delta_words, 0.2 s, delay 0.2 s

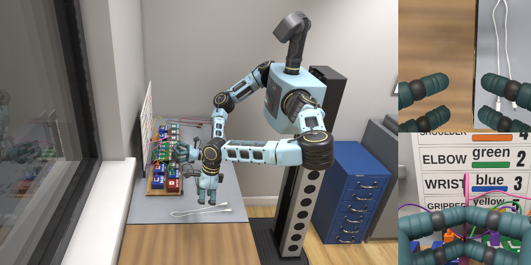R -108 736 1149, -99 -13 -5, -6 0 100, 0, tips 19 -4 108, 19 6 108, -19 6 108, -19 -6 108. L 44 719 798, -12 99 -1, -6 0 100, 27, tips 19 22 109, 19 -21 109, -19 -22 109, -19 21 109. Base. Camera 854, 2 48 88, 100 -4 0

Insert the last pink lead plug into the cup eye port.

R left 2 down 5 near 1 tipaway 1 tipright 1t500506496i500491494m500493495r500508494 L right 0 open 1t500501500i500500500m500499500r500500500 B500500500
